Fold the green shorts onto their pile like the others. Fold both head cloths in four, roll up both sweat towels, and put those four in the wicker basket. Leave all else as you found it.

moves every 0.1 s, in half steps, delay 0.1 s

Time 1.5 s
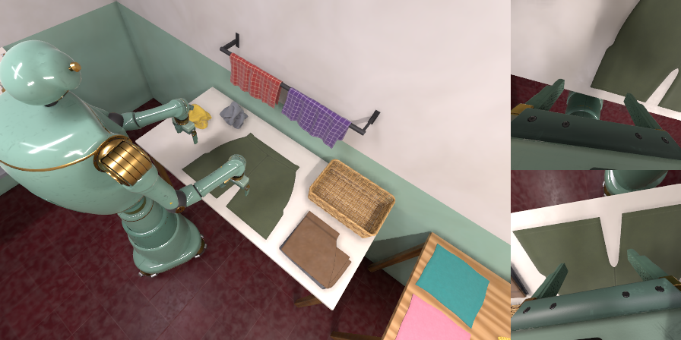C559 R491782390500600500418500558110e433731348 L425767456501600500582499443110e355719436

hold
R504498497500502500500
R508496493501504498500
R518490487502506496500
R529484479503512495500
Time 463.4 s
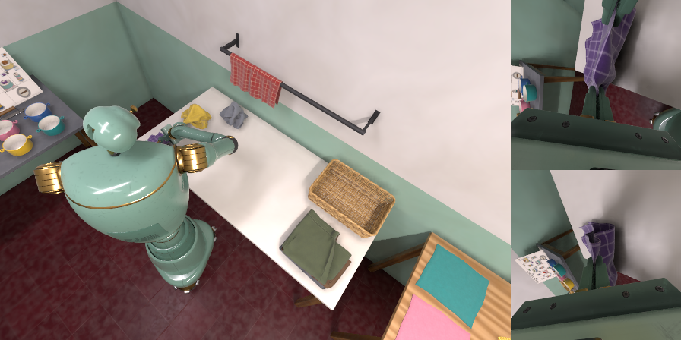C559 R381803478437572530555569453002e482753434 L364803458459572557555569453003e317765404

R523526480 L523526480499500497500
R521524481499500497500 L522526480e515506496
R523526480 L523524480499500497500e514504498
R523526480 L523526480
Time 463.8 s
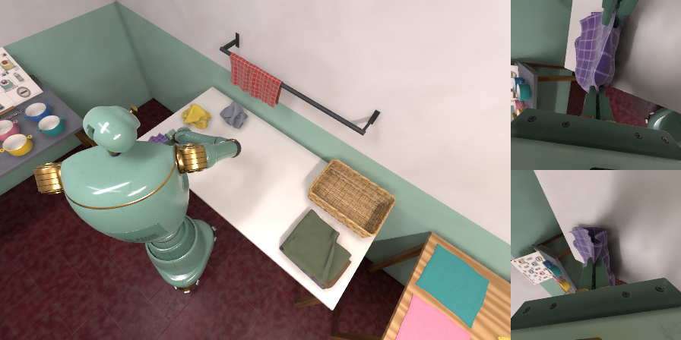C559 R386809474438573530556567452002e486754430 L369808454460572556557568453003e321766403

R522526480 L522526480498500499500
R521524481498500499500 L522522480
R519520485 L519518485
R515514488 L513516487
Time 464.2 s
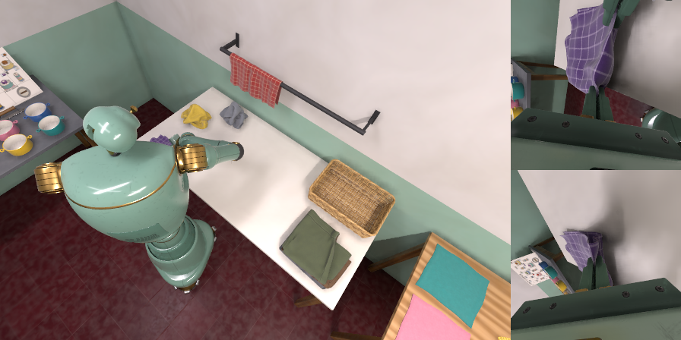C559 R391815470438573529557567452002e489755427 L374814450460573556557567453003e325768401

R510510489 L510510489
R505506494 L505504494
L504502497
hold
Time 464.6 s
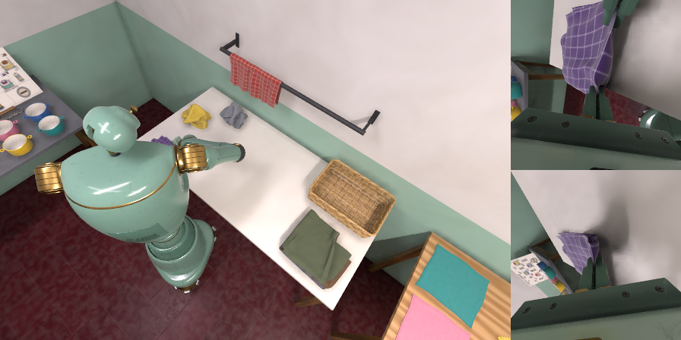C559 R392816469438573529557567452002e490755426 L375815449461573556557567452003e327769400

hold
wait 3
R501500498500500500510 L498498499500500500510
R501498498500500500506 L498498499500500500506
R500498500
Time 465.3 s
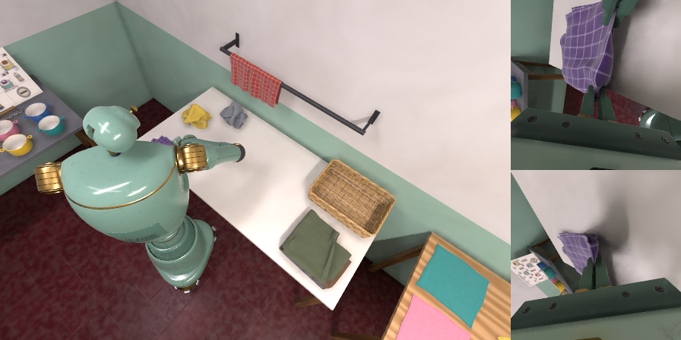C559 R392816469438573529557567452005e490755426 L375815449461573556557567452013e327769400

L500500500
hold
hold
R501498498500500500509 L500498500500500500509
hold
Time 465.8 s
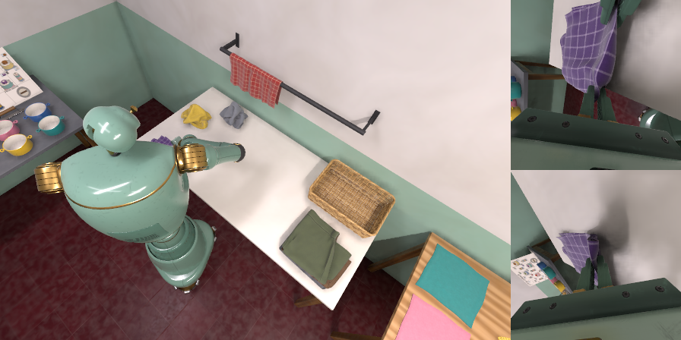C559 R392816469438573529557567452007e490755426 L375815449461573556557567452008e327769400

L501498498
hold
hold
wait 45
R501498498502500501507 L501498498500500500507
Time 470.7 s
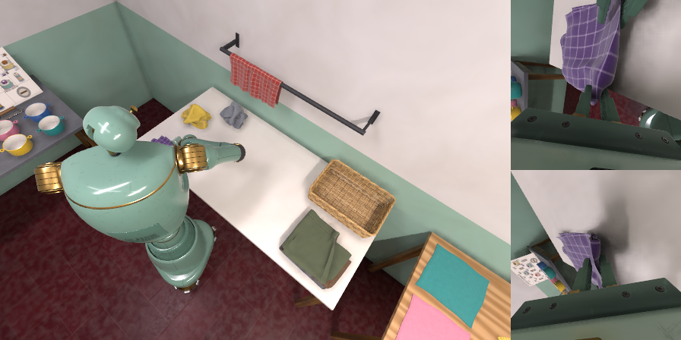C559 R393816469438573529557567452016e490755426 L375815449461573556557567452017e327769400

R504496497 L504496497
R504494496498500499504 L506494496500500500503
R506494492497500496500 L507494495499500497500
R509492491497500496500 L509492491497500496500
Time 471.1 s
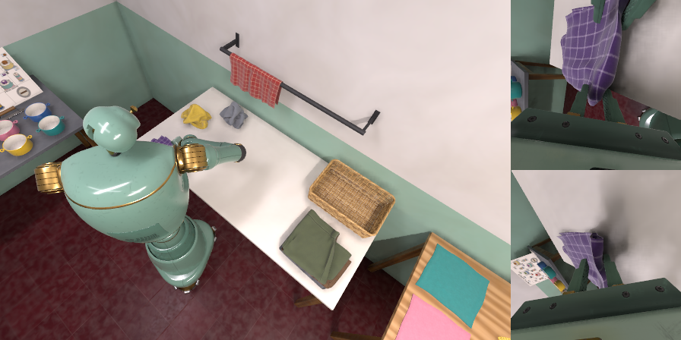C559 R393815468439574529557566451028e491755425 L376814448461573555557567452027e327769399

R512490490496500496500 L511490488496500496500
R513490488496500494503 L513490487495500493503
R513490488496500494500 L514488489495500493500
R513488488494498495500 L514488489496500496500e504500500
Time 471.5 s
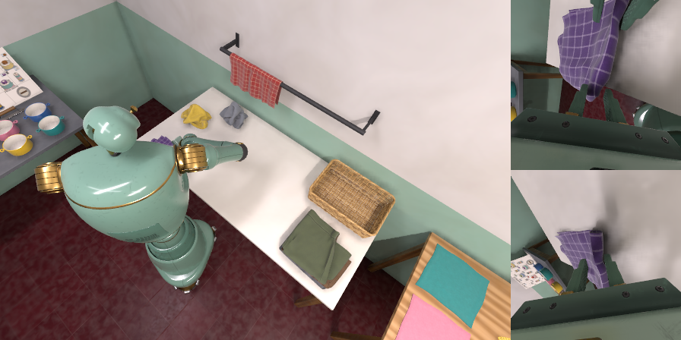C559 R396813466442577527560562450031e493752426 L379812445465578552561562450030e328770398

R515486488492500494500 L513486488494500495500e505502498
R515482488495500493500 L513482488495500493500
R513478488495500493500 L513480487495500493500
R513476488493500492503 L513476488495500493503
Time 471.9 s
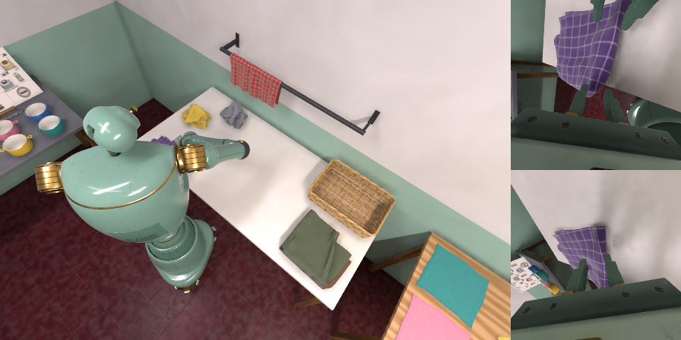C559 R400809463446581523563557447031e496749427 L382808443469581549563556447030e330771396

R510474489495500493500 L512474490495500493500
R509474491495500493500 L511474492496500496500
R508476493496500496500 L511476492496500496500
R507480495497498496500 L508480493
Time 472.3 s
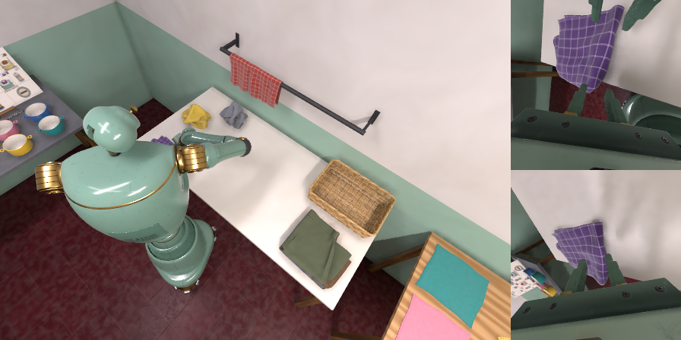C559 R402804461450584520565552445034e497746428 L384803441472584546566552445033e332773394

R504488496 L504488496498500499500
R501494498498500499500 L501494498
L500496500
R500498500
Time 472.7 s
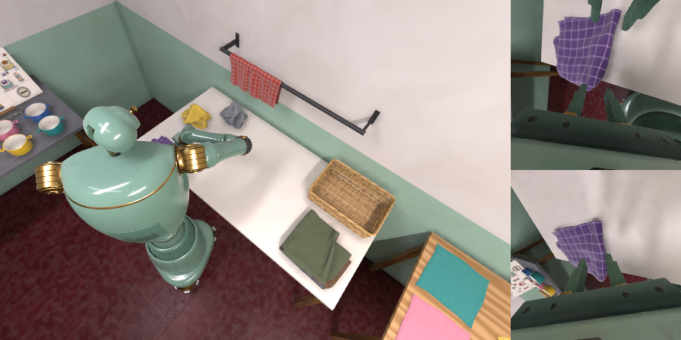C559 R402802461451585518566550444034e498744429 L385801440473585545566550444033e334774392

hold
hold
R500496500 L500496500e496494504
R500486500e498488499 L500486500e496484504
R498474499e499474497 L500474500e496472503
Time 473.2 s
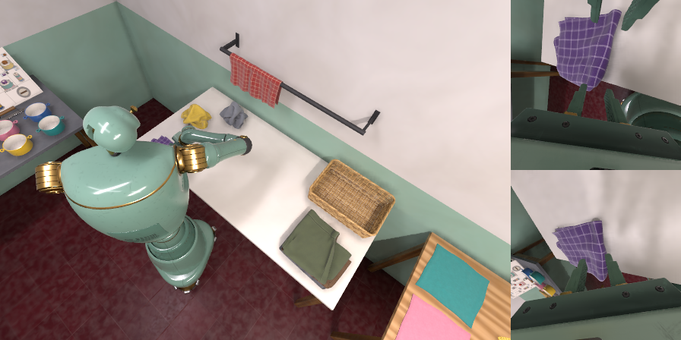C559 R403801461451585518566550444034e498743429 L385800440473585545566550444033e334772392

R499464497e499462497 L501464498e497460501
R501454498e499454497 L499454497e499456497
R501448498e501452498 L498448499e504458493
R500454500e499454497 L500454500e502458496
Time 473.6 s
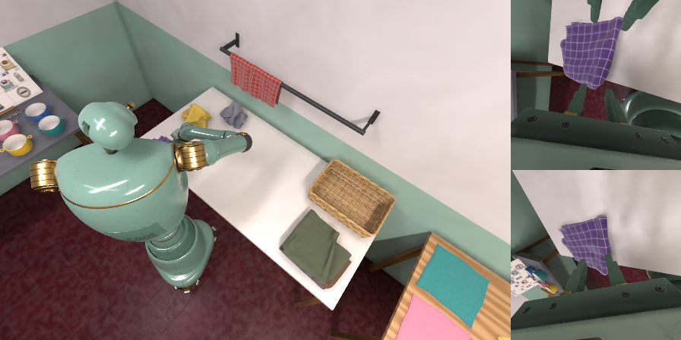C559 R403792461451585518566550444034e498733429 L385791440473585545566550444033e334763391

R498460499e499458497 L500460500e497456501
R498460499e499458497 L500460500e497456501
R500458500e499458497 L501458498e498456499
R500458500e499458497 L501458498e498456499
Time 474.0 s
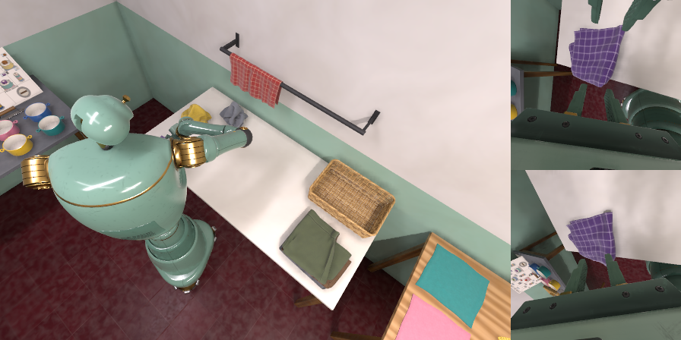C559 R402783461451585518566550444034e497724428 L385782440473585545566550444033e334753391

R500460500e499458497 L500460500e497456501
R500460500e499458497 L498462499e497456501
R500460500e499458497 L498462499e496456500
R501460498e499458497 L500460500e497456501
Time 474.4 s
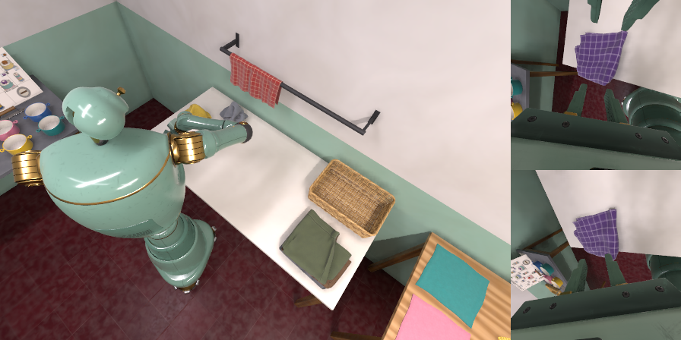C559 R402774461451585518566550444034e497714428 L385773440473585545566550444033e334744391

R501462498e499460497 L500460500e497456501
R500462500e498460499 L501460498e498456499
R498462499e498458499 L500462500e497456501
R499468497e497462496 L498470499e494454504
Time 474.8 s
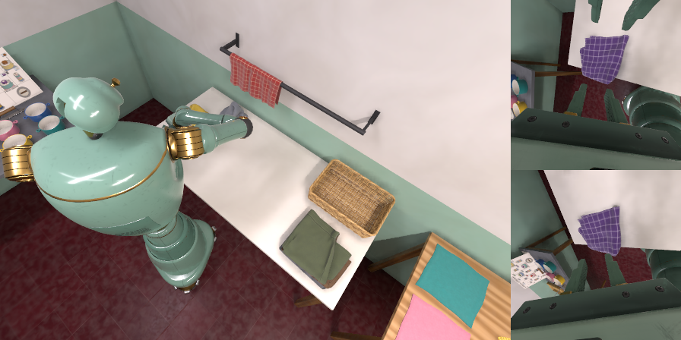C559 R402765461451585518566550444034e497705427 L385764440473585545566550444033e333734392

R501480498e497472496 L498482499e493464505
L500492500e496484503
hold
hold
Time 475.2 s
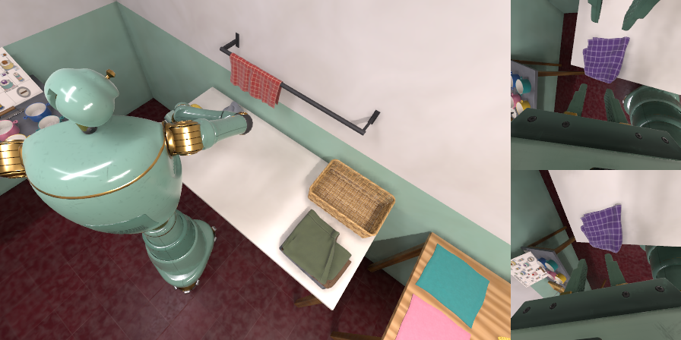C559 R403762460451585518566550444034e496702427 L385761440473585545566550444033e332729392

hold
hold
B500500499
B501500494
B504501485
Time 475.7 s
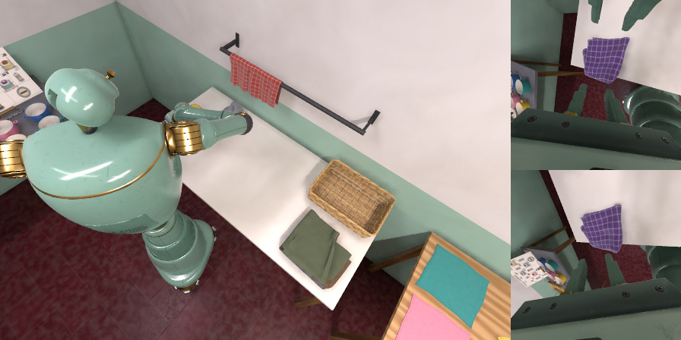C559 R403762460451585518566550444034e497702426 L386761440474585545566550444033e333729393

B506501475
R499500502 B508501465
B511501456
B513502447
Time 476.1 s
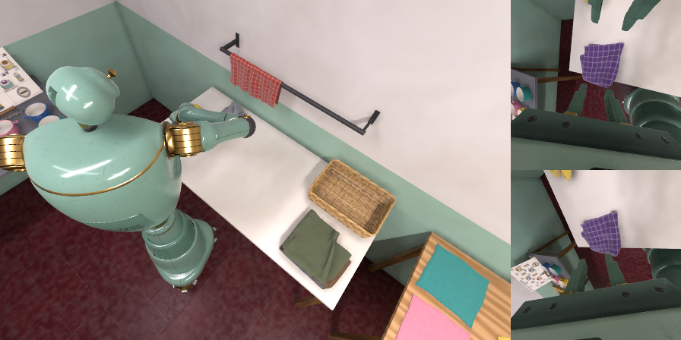C559 R411762462453585523561550439034e503702419 L392761444478585547561550438033e336729403

B515502440
B516502434
B517502429
B518501425
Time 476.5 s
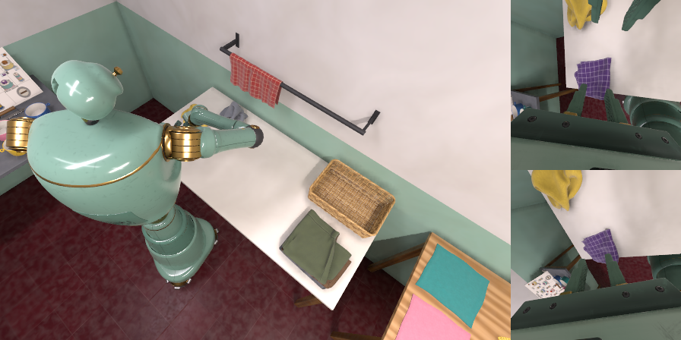C559 R429762464458585531548550428034e511702402 L407761449487585551548550428033e344729420

B519501423
B519502422
B519502422
B519502424
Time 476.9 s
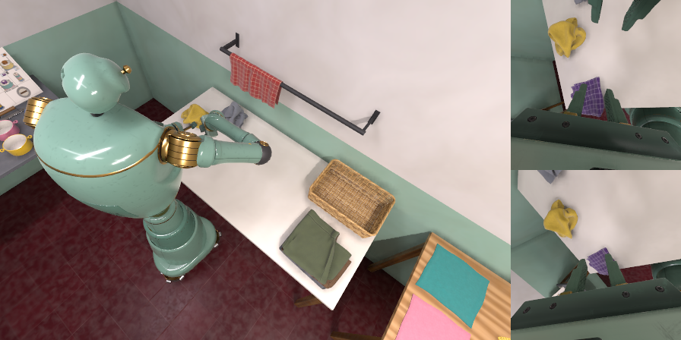C559 R452762460467585540530550419034e517702381 L427761452499585552529550419033e359729438

B518502428
B516502432
B515502437
B514501444
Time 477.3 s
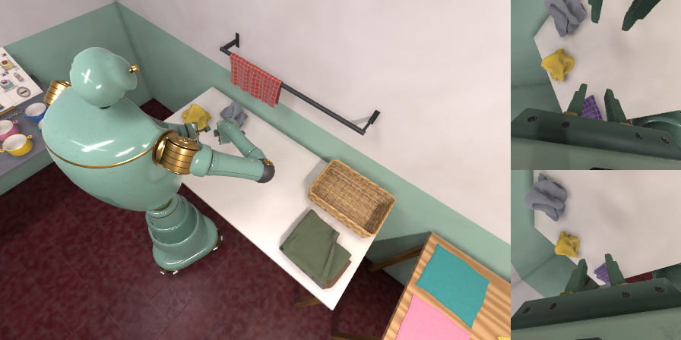C559 R471762453476585547511550414034e517702362 L445761450511585551511550414033e375729451

B512501453
B509501461
B507501470
B505501481
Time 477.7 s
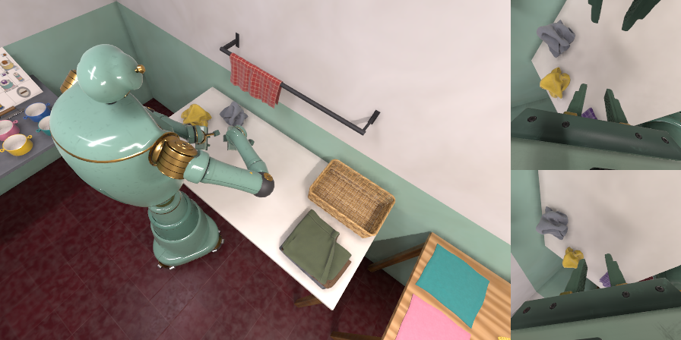C559 R482762446483585549499550413034e516702351 L456761446518585549499550413033e386729457

B502501491
hold
hold
hold
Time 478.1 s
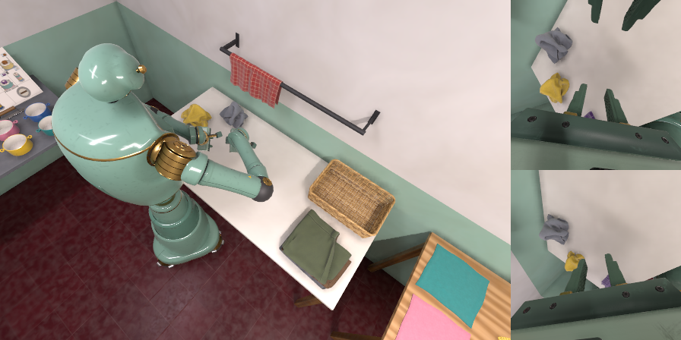C559 R484762444484585550497550414034e515702350 L457761446519585549497550414033e387729457

hold
R500496500501502498500 L496496507502502501500
R499492502501506498500 L491488513503506499503
R499486502504512497500 L483480525504510500500
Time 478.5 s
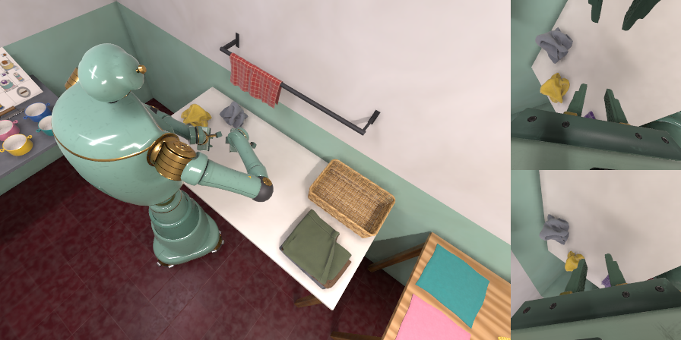C559 R484761445485585550496551414034e515702350 L457760447519585549495551414033e386729459

R500478504504518496503 L477470537508514502500
R501472507505524494500 L474460552511518501500
R504464511506528492500 L471454562513522502503e465478565
R507458513507530490500 L471450566513524502500e465466574
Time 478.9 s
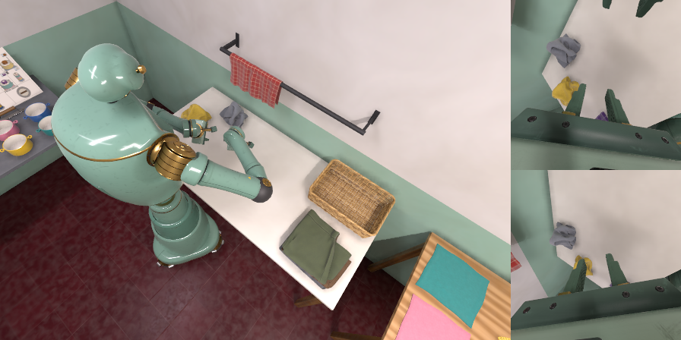C559 R484756446497584555485554417037e514703350 L452753456526582552485556419039e379727470

R509454513508532488504 L475446568513524502500e464458576
R512452513510532489500 L481446569514524503500
R512450513509532491500 L486446567514526503504
R515450514507532490500 L493446563514526503500
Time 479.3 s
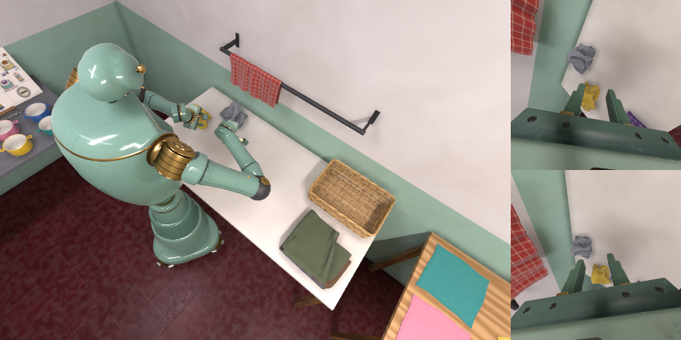C559 R487746449517579559471561426041e513706354 L447741471535576554469564430043e371716486

R516446517507532490503 L497444559513524502500
R516444517507532490500 L505444556513522500500
R519444516509532491500 L510444555512518499500
R518442518509526491500 L515442555510510498500
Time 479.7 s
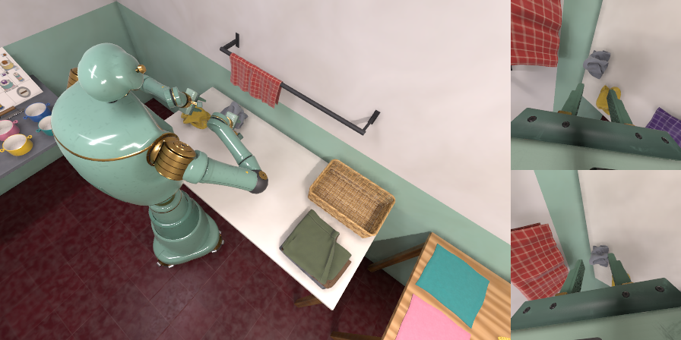C559 R491733452537574557458568439044e510708364 L447729484544571555457570444043e365704497

R520440522507516490500 L517442556509504496500
R528438530509508491500 L520442557508500493500
R535434538509504491500 L524440559508500493500
R541432543509500491500 L527440558508500493500
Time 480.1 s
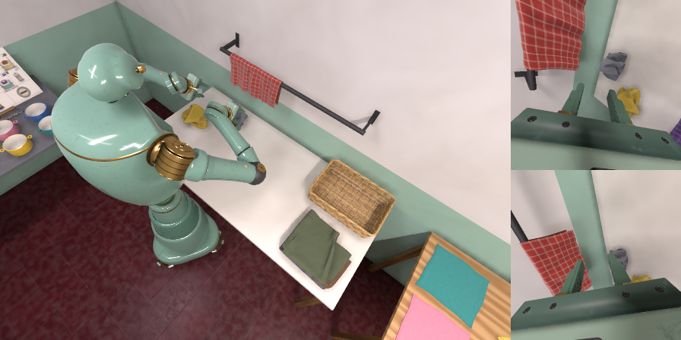C559 R496720458547567557457574449044e510705372 L451716497548566558458575450043e364695502

R544432547509500491500 L528444555508500493500
R538440540508500493500 L526452547505500494500
R531452531507500495500 L521460538505500494500
R522466522 L514472525
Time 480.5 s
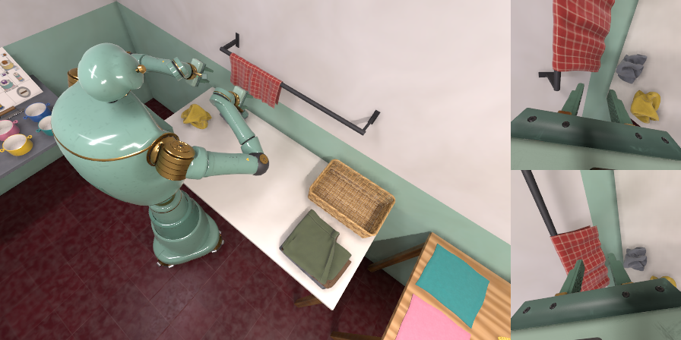C559 R505707468551561561461579453044e513698377 L457704508551561561461580453043e365690504

R513478513504500497500 L509482513
R504490504
R500496500 L500498500501500498500
hold
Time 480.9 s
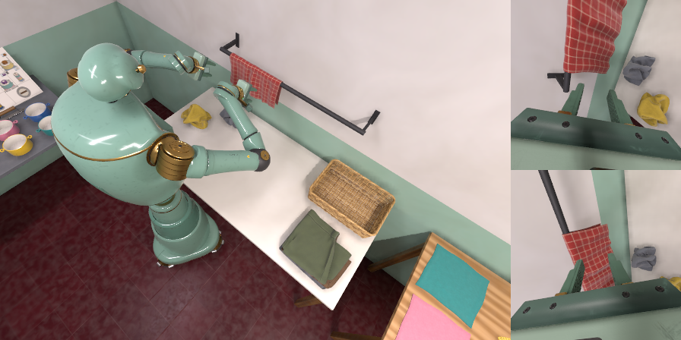C559 R508703470552559562462581455044e513697378 L459701511552559562462581455043e365689504

hold
L501498498
hold
R504500502 L504498502
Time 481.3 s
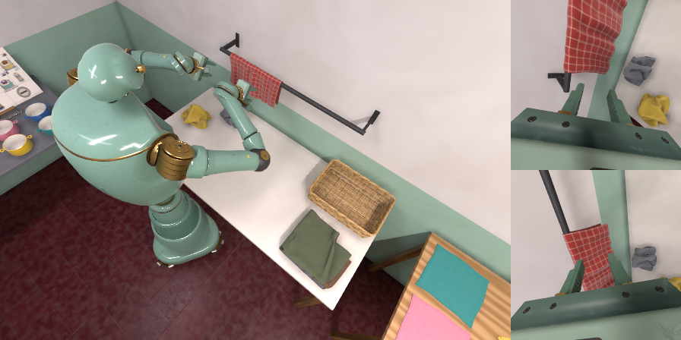C559 R508703470552559562462581455044e513697378 L459701511552559562463581455043e365689504

R509498509499500502500 L507498508
R520496522 L516498522503500499500
R532494534496500503500 L529498535504500497500e513490502
R540492540496500504500 L538496544504500496500
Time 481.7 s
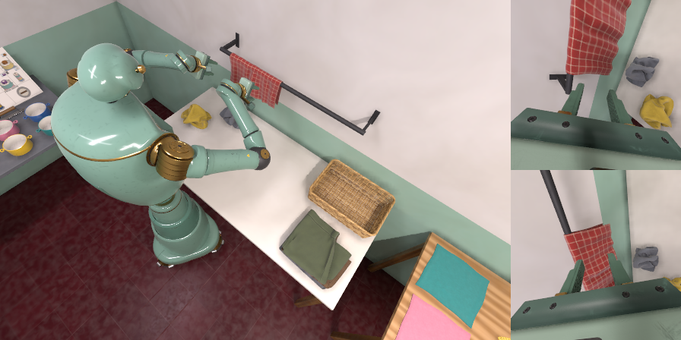C559 R512702475551561561461580454044e513695381 L463701516552558563463582456043e367688504

R544490542496498504500 L540494545504500496500
R543490544496498503500 L540494545504500496500
R545490545496500503500 L540494545504500496500
R543490544496500503500 L540494545507502495500
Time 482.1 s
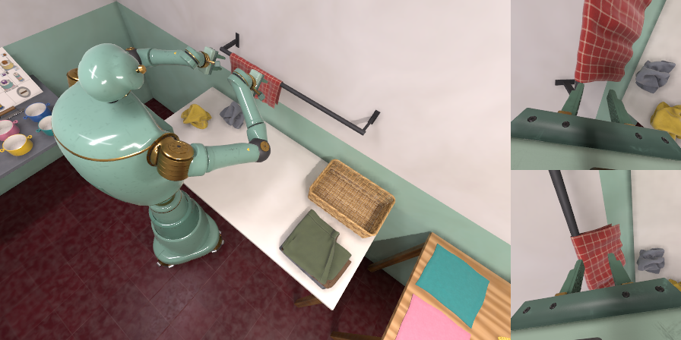C559 R522701485549564558459576450044e512690387 L472700526554554565466584458043e373686504

R542490541498500504500 L539494547
R534492535498500504500 L533496537504500496500
R524494523 L521496524
R512494511500500500500 L510496512
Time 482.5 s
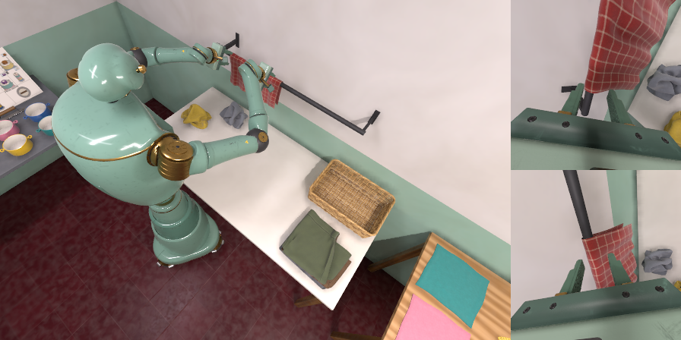C559 R530699493548567557457574449044e510686393 L480699534555551566468586461043e377685502

R503496504 L503496504
hold
hold
hold
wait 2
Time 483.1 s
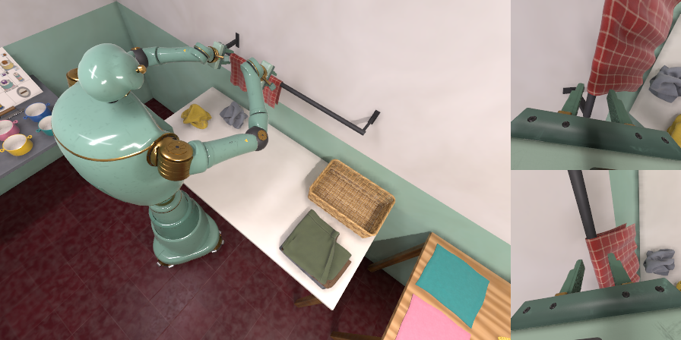C559 R531699494548567557457574449044e510685394 L480699535556550566468586461043e378685502

L501500498
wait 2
L498500499
hold
R500500500499500502500
R500500500496500503500 L502500501
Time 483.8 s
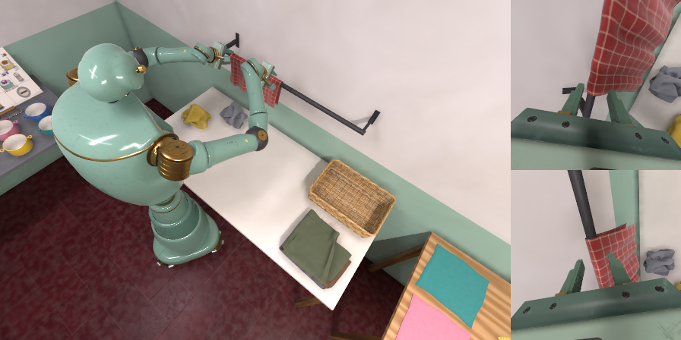C559 R531699494548567557457574449044e510685394 L480699535556550566468586461043e378685502

R502500501496500503500 L504502504501500498500
R505500503493500505500 L507504508
R508502506489500508500 L511508510503500499500
R507502508489500508500 L512508513503500499500
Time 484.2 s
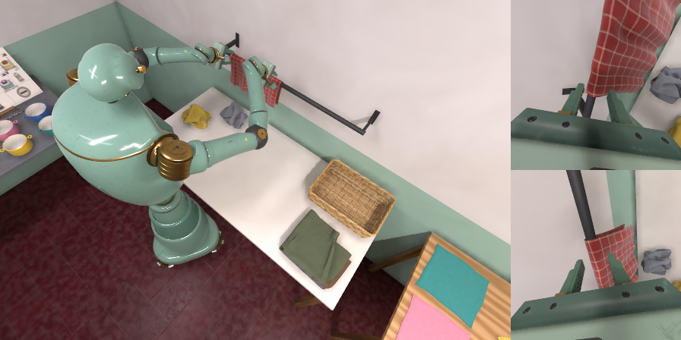C559 R531700494546570554455571446044e510684396 L481700536556550566468587462043e379685502

R509502509491500509500 L512508513
R509504509491500509500 L510508512
R509510509489500508500 L510508512
R510514512489500508500 L512508513
